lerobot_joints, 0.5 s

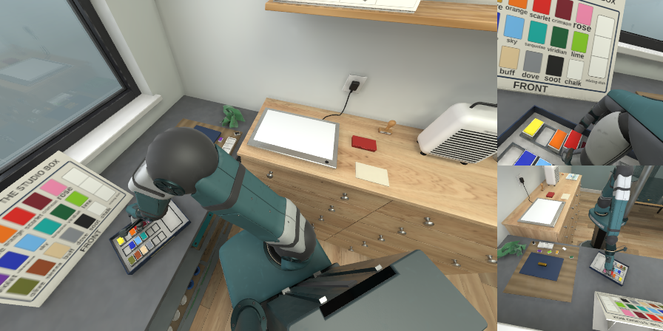R joints -55 33 119 -16 40, 354 486 41, -19 41 -89, 91 42 0, 15, tips 15 25 124, 15 66 126, 7 43 67. Torso joints 568. Base. Camera 8 146 710, 54 -22 -81, -37 -93 0
{"j1.pos": -55.5, "j2.pos": 32.8, "j3.pos": 119.2, "j4.pos": -16.5, "j5.pos": 40.1, "grip.pos": 15, "thumb_x.pos": 14.9, "thumb_y.pos": 25.1, "thumb_z.pos": 124.2, "index_x.pos": 15.0, "index_y.pos": 66.4, "index_z.pos": 125.7, "middle_x.pos": 6.5, "middle_y.pos": 43.4, "middle_z.pos": 67.5, "t1.pos": 567.7, "forward.pos": 0.0, "left.pos": 0.0, "turn_left.pos": 0.0}

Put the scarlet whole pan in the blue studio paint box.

{"j1.pos": -55.5, "j2.pos": 35.0, "j3.pos": 118.8, "j4.pos": -18.0, "j5.pos": 39.7, "grip.pos": 0, "thumb_x.pos": 15.0, "thumb_y.pos": 29.4, "thumb_z.pos": 123.3, "index_x.pos": 15.4, "index_y.pos": 62.2, "index_z.pos": 124.7, "middle_x.pos": 6.5, "middle_y.pos": 43.5, "middle_z.pos": 67.8, "t1.pos": 567.8, "forward.pos": 0.0, "left.pos": 0.0, "turn_left.pos": 0.0}
